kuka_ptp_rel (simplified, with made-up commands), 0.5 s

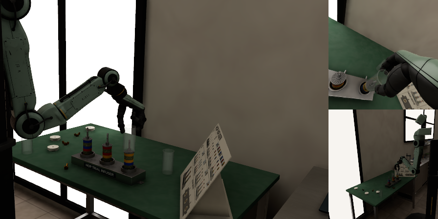R joints 40 1 122 3 -86 -4, 461 -279 233, 0 1 -100, 82 -57 0, 47, tips 20 21 149, 31 87 150, 8 88 150, -14 52 67. Torso joints 821. Base. Camera -893 -818 660, 94 27 -23, 29 -96 5

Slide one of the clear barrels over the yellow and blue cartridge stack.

PTP_REL {A1 0.05, A2 -2.20, A3 -4.79, A4 0.08, A5 6.97, A6 -0.42}
GRIP(31.8)
